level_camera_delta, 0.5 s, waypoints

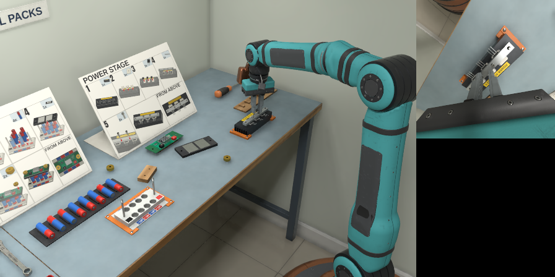R 179 777 1384, 1 100 0, -97 1 -26, 15. Camera 850, 0 55 84, 100 1 0

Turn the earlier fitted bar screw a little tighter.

R488501485499381500500
